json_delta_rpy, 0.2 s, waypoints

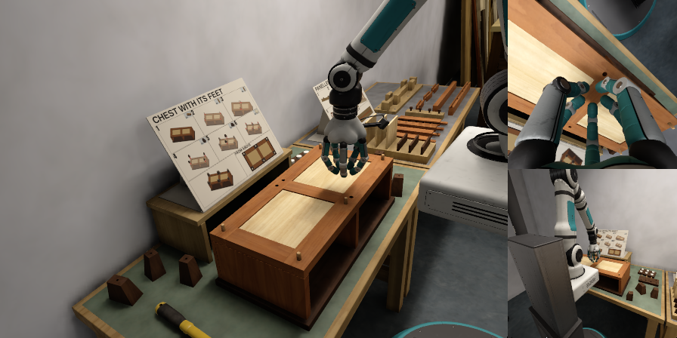R 392 101 985, 1 0 -100, 19 98 0, 27, tips 0 -21 146, 21 -7 146, 13 17 147, -12 18 146, -20 -6 147. Base. Camera -43 878 1457, 63 -63 -46, -74 -66 -11

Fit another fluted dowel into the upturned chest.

{"arm": {"position": {"x": 69.1, "y": -97.4, "z": -0.1}, "rotation": {"roll": -0.2, "pitch": 0.1, "yaw": -11.7}, "thumb": {"thumb_x": 0.0, "thumb_y": 0.2, "thumb_z": -0.3}, "index": {"index_x": -0.9, "index_y": 0.3, "index_z": 0.0}, "middle": {"middle_x": 0.1, "middle_y": 0.0, "middle_z": 0.0}, "ring": {"ring_x": 0.8, "ring_y": -0.5, "ring_z": -0.8}, "little": {"little_x": -0.2, "little_y": 0.0, "little_z": 0.0}}, "base": {"forward": 0.0, "left": 0.5, "turn_left": 0.0}}
